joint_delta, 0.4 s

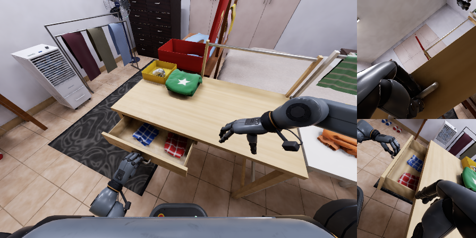R joints 118 119 -135 132 -71 47 144, 355 -224 889, -12 -7 -99, 54 83 -13, 96, tips 17 -13 122, 29 104 124, 6 107 125, -18 107 121. L joints -44 16 -14 106 -26 36 29, 371 194 696, 74 -36 -57, -53 23 -82, 0, tips 17 -39 122, 24 -53 122, 6 -55 122, -13 -55 121. Torso joints 560. Base. Head 0 50. Camera 128 1 1311, 64 0 -77, 0 -100 0

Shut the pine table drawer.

R499502500500500500498500t500500500i501502500m500500500r500500500 L538493488495495467504500t502485495i500502499m500499500r500499500 B500500500
